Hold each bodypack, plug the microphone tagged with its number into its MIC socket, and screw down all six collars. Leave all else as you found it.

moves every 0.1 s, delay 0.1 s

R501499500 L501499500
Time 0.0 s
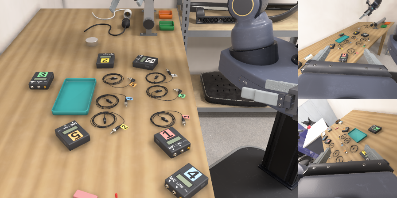C535 R484594524472540413416533543110e546518540 L561591388426519565568528568110e641515374

R501496500 L501497500
R501489500e500491500 L501490500e500491500
R502481500e500482500 L502481500e500482500
R502475500e501477500 L502475500e501477501
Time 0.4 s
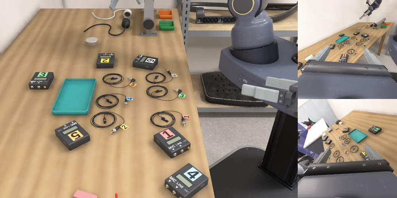C535 R484589524472539413416533542110e547514539 L561586388426519565568528568110e642511374

R501475500e502478499 L501475500e502478502
R501476500e501479499 L501477500e501479501
R501481500e499481500 L501481500e499481499
R501486500e496483502 L501487500e496484495
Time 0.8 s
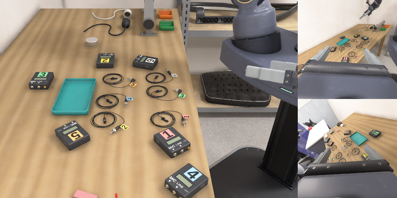C535 R484581524472540413416534542110e547507539 L561578388426519565568528568110e642504375

hold
hold
hold
L502498501
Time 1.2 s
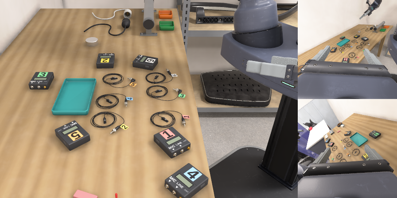C535 R484579524472539413416534542110e546503540 L561576388426519565568528568110e641500374

hold
R501501499501500500460 L498501501
R502504497502500500460 L490504502500498499500
R503508494503499500460 L479509505499496497500
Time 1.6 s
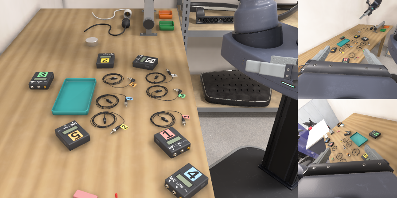C535 R484580523472541413416533543106e546503539 L559577388426520564567528569110e640500373

R504513491505499500460 L465516509499493495500
R505518487508499500460 L454521512499491494500
R505523484510499499460 L450524512498490493500
R506525483511499499460 L449524512498490493500
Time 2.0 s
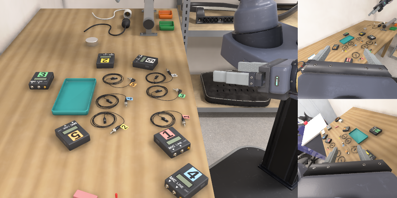C535 R485588518473550418415529545048e546502537 L540585392421527555561524576110e629504371

R507527482512498499469 L448524512499490493500
R507528481512498500500 L448525512500490492500
R506528481512498500500 L448525513500490492500
R506528481512499500500 L448524513500489493500
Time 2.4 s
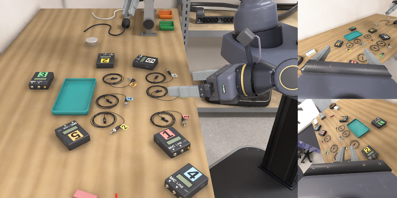C535 R487600510476564427414521547017e546501535 L517596398418537544552517583110e612512372

R507528481512499500500 L447524512500489493500e457519516
R507527481512498500500 L448524512500489493500
R506526482512498500500 L449523512501490493500
R506527482512499500500 L449523512501490493500
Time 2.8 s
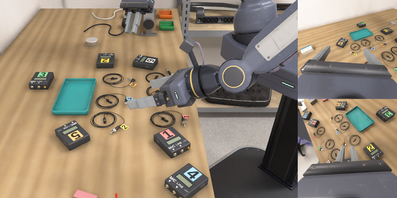C535 R489611502477574437413514548017e544501532 L497606403417544533542512590110e598518377

R507527482512499500500 L448524512501489493500
R506527482512498501500 L449523513502489493500
R506526482512498501500 L448523513503490494500
R505525483511499501500 L448523513502491494500
